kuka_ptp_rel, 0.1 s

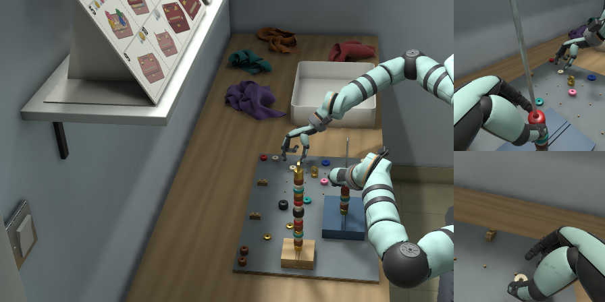R joints 86 81 -74 102 79 -36 87, 658 -235 53, 11 56 -82, 98 -20 0, 24, tips 13 14 105, 13 64 106, 5 37 62. L joints 93 64 -59 126 83 -63 105, 502 5 137, -16 -55 -82, -96 28 0, 10, tips 13 -23 104, 13 -54 106, 6 -37 56. Torso joints 98. Base. Camera 516 1463 1176, 17 -83 -54, -98 -16 -5

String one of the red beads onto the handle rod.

R: PTP_REL {A1 -3.78, A2 -0.92, A3 5.40, A4 -0.09, A5 0.40, A6 -2.60, A7 -0.77}
R: GRIP(23.9)
L: PTP_REL {A1 0.13, A2 -0.07, A3 0.00, A4 -0.11, A5 0.10, A6 -0.06, A7 -0.01}
L: GRIP(0.0)
